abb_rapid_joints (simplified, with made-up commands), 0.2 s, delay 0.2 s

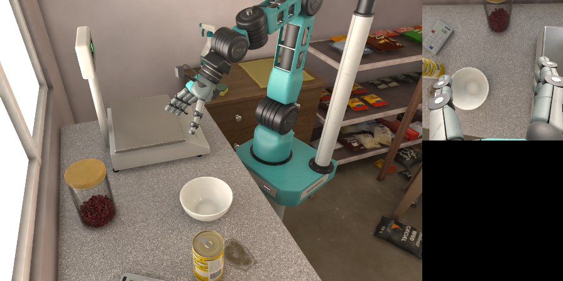R joints -5 -12 123 9 30 101, 413 -9 265, 63 -8 -77, -20 -98 -6, 106, tips 0 -64 122, 19 62 123, 0 62 123, -19 62 123. Camera 814 589 732, -51 -61 -60, -77 64 0
MoveAbsJ [-4.9,-11.9,122.9,9.1,29.8,100.7], v10, fine, tool0;
g_MoveTo 105.9;
Set_thumb [0.0,-63.8,121.9];
Set_index [19.3,62.4,123.3];
Set_middle [0.0,62.4,123.3];
Set_ring [-19.3,62.4,123.3];

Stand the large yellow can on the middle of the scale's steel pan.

MoveAbsJ [-14.0,-3.4,118.1,4.9,31.0,95.9], v300, fine, tool0;
